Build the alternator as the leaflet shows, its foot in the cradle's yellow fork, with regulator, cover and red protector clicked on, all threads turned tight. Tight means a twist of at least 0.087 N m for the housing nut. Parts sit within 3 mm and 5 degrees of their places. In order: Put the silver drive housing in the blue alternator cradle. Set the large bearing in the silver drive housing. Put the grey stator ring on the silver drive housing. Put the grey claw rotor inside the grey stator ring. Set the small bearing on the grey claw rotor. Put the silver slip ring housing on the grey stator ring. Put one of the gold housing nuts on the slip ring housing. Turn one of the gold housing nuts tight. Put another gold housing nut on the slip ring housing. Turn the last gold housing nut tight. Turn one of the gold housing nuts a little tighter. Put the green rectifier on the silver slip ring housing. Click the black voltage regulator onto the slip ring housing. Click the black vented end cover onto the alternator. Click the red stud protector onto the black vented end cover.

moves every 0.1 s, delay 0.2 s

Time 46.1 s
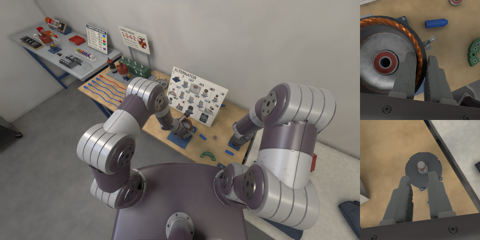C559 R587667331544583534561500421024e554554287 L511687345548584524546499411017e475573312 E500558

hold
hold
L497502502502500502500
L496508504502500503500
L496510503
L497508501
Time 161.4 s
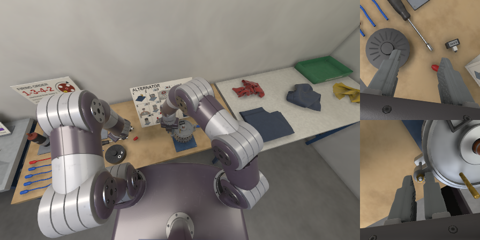C559 R486687343500600500600500490016e509572311 L411669330452583528551500586052e446558286 E500558

R501499502
R501499503500500501500
hold
R500499500500500500488
hold
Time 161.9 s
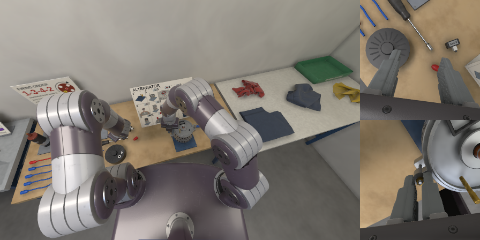C559 R486688344500600500600500490012e509573312 L411669330452583528551500586052e446558286 E500558

hold
hold
R500499499500513501500
R500499499500536501500
R500499499500553500500
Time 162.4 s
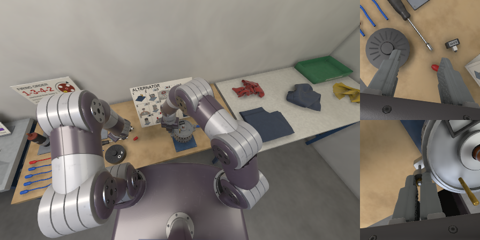C559 R486688344500600500599500488009e509573312 L411669330452583528551500586052e446558286 E500558

R500499499500558500500
R500499499500558500500
R501499499500558500500
R501499498500559501500
R501499498500559501500
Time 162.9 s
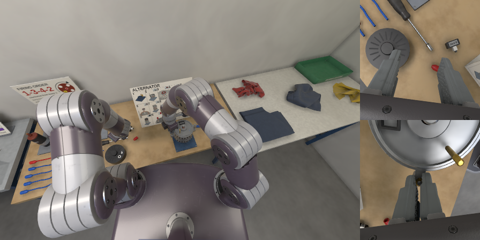C559 R486688344500600500536500407009e509573312 L411669330452583528551500586052e446558286 E500558

R501499498499559500500
R501499497499559500500
R501499497499559501500
R501499496499558501500
R501499496499558500500
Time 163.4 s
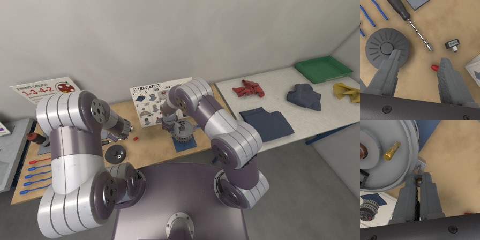C559 R486688344500600501434500425009e509573311 L411669330452583528551500586052e446558286 E500558

R501499496499559500500
R500499496499559501500
R500499496499559501500
R499499496499559501500
R499499496499559501500
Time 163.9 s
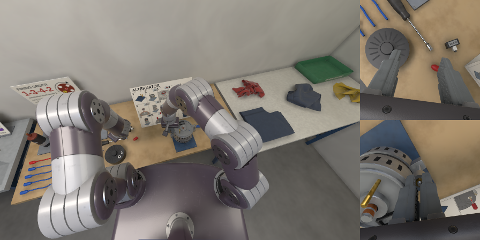C559 R486688344500600501401500513009e509573311 L411669330452583528551500586052e446558285 E500558

R498499496499558501500
R498499497499558501500
R498499497499559501500
R497499497499559501500
R497499498500559501500
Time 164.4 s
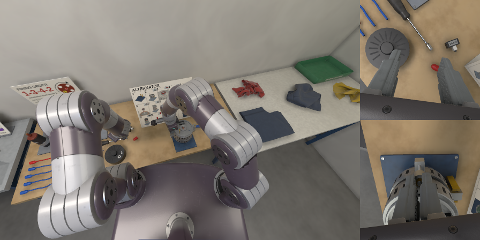C559 R486688344501600500466500594009e509573311 L411669330452583528551500586052e446558286 E500558

R497499498500558501500
R497499499500545501500
R497499499500523501500
hold
hold
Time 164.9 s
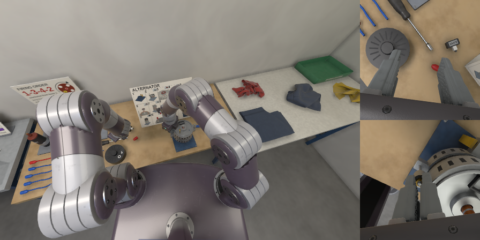C559 R486688344501600500558500581009e509573312 L411669330452583528551500586052e446558286 E500558

R497499499500499501510
R497499499500499501507
hold
R501500500
R501499499500496501500
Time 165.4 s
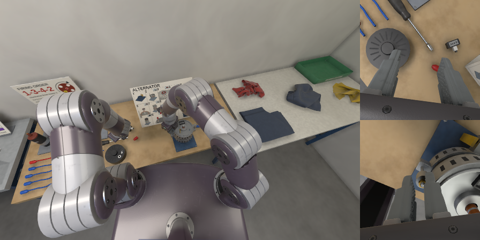C559 R486688344500600500558500581016e509573312 L411669330452583528551500586052e446558286 E500558

R501496499500476500500
R501494499501453500500
R501495499501443500500
R501497498500442500500
R501499499500441500500
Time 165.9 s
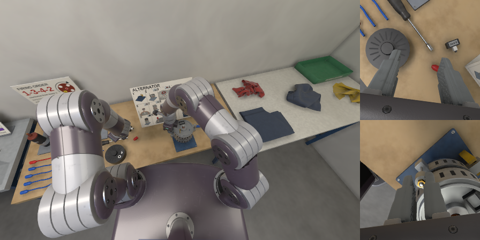C559 R486687344500600500516500599016e509572311 L411669330452583528551500586052e446558286 E500558

R501499499500441500500
R501499499500441500500
R501499499500441500500
R501499499500442500500
R501499499501442500500
